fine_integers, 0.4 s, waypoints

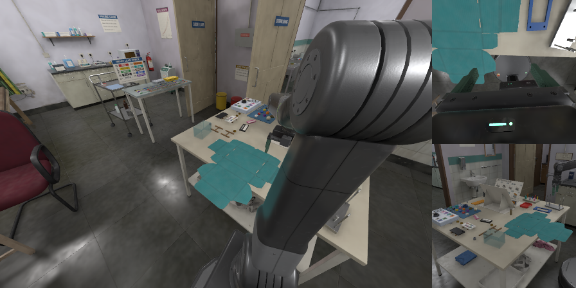R 431 72 264, 0 0 -100, 0 -100 0, 110. Base. Head 34 38. Camera -98 48 677, 65 44 -62, 56 -83 0
43137,7227,26431,-31412,-2,8,11000,0,0,0,5920,6627

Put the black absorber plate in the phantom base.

43164,7231,26419,-31419,-1,6,11000,-100,10106,-175,5920,6627
